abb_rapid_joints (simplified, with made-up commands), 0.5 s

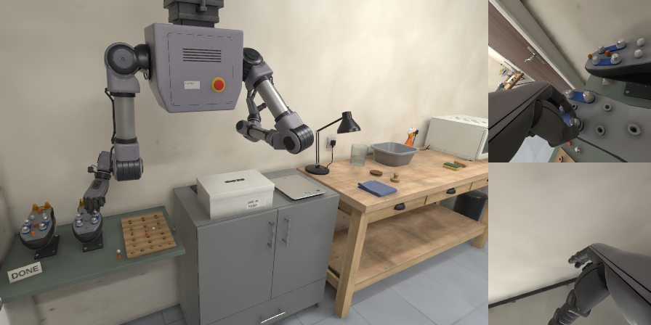R joints -46 18 139 42 64 -153, 237 -423 664, 2 -73 68, 82 40 41, 96, tips 15 -12 123, 26 105 124, 5 106 125, -16 106 122, -40 102 103. L joints -9 4 88 -18 -109 143, 242 378 191, 0 0 -100, 81 -59 0, 5, tips 15 -32 124, 22 -60 125, 5 -44 73, -11 -40 65, -27 -37 59. Torso joints 755. Base. Camera -971 302 813, 83 -43 -34, -45 -89 3
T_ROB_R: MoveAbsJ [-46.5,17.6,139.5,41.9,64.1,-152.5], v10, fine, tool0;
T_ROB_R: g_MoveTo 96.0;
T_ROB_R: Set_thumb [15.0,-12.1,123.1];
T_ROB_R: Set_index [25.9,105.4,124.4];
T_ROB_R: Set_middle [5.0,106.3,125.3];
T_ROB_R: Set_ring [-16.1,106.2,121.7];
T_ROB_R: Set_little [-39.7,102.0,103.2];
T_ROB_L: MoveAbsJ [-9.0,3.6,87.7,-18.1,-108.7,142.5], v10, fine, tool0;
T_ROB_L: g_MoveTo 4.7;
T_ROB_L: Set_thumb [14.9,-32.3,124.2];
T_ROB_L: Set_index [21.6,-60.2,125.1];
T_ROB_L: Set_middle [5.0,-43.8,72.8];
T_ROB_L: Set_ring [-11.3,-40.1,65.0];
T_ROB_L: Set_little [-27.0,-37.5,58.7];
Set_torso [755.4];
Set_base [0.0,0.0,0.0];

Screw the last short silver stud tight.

T_ROB_R: MoveAbsJ [-46.5,17.5,139.5,41.8,64.0,-152.4], v10, fine, tool0;
T_ROB_L: MoveAbsJ [-24.8,1.3,96.9,-37.2,-73.6,98.3], v200, fine, tool0;
T_ROB_L: g_MoveTo 0.0;
T_ROB_L: Set_thumb [15.9,-47.3,119.4];
T_ROB_L: Set_index [20.6,-47.4,120.2];
T_ROB_L: Set_middle [5.0,-43.9,66.8];
T_ROB_L: Set_ring [-11.4,-40.1,59.2];
T_ROB_L: Set_little [-27.1,-38.0,53.7];
Set_base [0.0,-0.1,0.0];
